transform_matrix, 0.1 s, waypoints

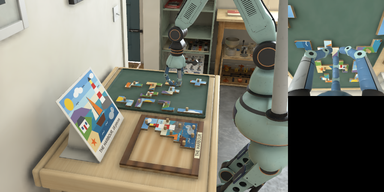R 374 -9 73, 0 1 -100, 38 93 1, 22, tips 0 -19 147, 16 9 146, -16 9 146. Base. Camera 8 1284 729, 33 -81 -48, -93 -38 -1
matrix: -0.926 0.377 0.000 0.374 0.377 0.926 0.006 -0.009 0.002 0.006 -1.000 0.073; gripper: 0.022; thumb: 0.000 -0.019 0.147; index: 0.016 0.009 0.146; middle: -0.016 0.009 0.146
base: 0.000 0.000 0.000

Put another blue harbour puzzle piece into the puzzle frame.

matrix: -0.841 0.541 0.004 0.410 0.541 0.841 -0.001 -0.098 -0.004 0.001 -1.000 0.067; gripper: 0.021
